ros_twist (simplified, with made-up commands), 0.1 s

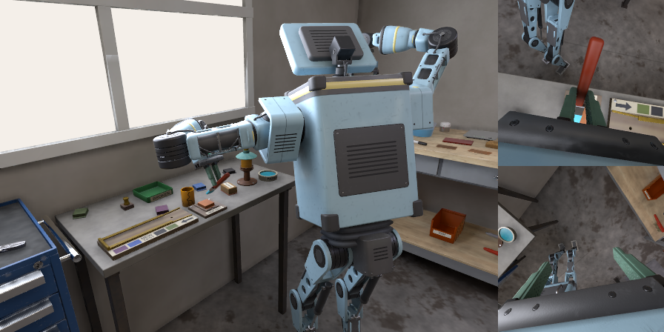R 398 -312 416, 0 0 -100, 0 -100 0, 110. L 188 430 126, -44 -24 -86, -46 89 -1, 17. Base. Camera -920 588 584, 91 -24 -34, -26 -97 -3

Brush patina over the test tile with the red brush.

right_twist: {linear: {x: 0.000, y: 0.000, z: 0.000}, angular: {x: 0.00, y: 0.00, z: 0.00}}
right_gripper: {position: 0.110}
left_twist: {linear: {x: 0.009, y: 0.033, z: -0.070}, angular: {x: 0.00, y: 0.00, z: 0.00}}
left_gripper: {position: 0.008}
cmd_vel: {linear: {x: 0.000, y: 0.000}, angular: {z: 0.00}}
